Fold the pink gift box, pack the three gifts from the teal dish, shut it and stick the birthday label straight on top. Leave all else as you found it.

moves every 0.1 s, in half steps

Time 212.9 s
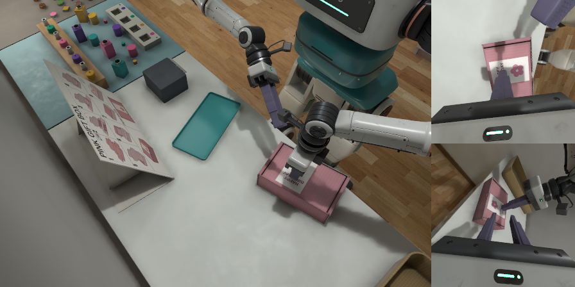C557 R537690387527547416461426445039e482658509 L548708358494600504558500581000e621626328

R439488527 L517506523
R462494516 L514516516
R485498507e496478511 L507520509
L503516503
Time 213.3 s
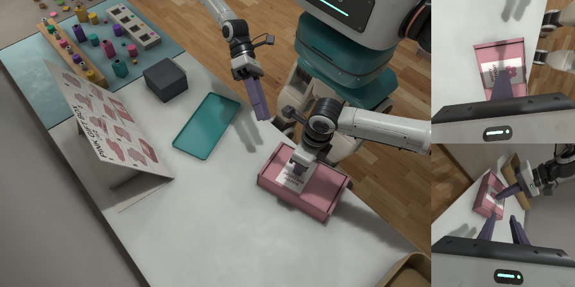C557 R528688391527547416461426445039e480649517 L551711362494600504558500581000e622628328

R500500500 L500510500
hold
hold
hold
L503500503
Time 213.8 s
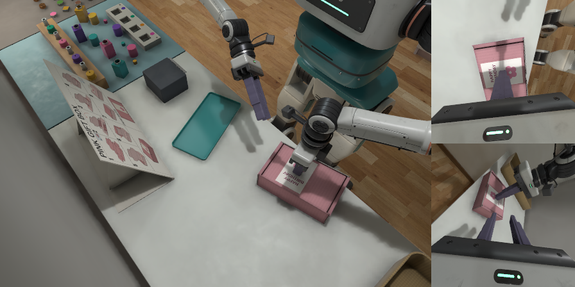C557 R528688392527547416461426445039e480648517 L551711362494600504558501581000e621628328

L507490509
L519486524
L528490535
L523506532
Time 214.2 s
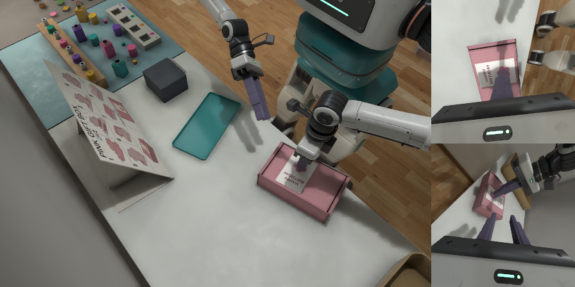C557 R528688392527547416461426445039e480648517 L555709367494600504558500581000e623627328

L514518520
L507518511
L502512505
L501510503
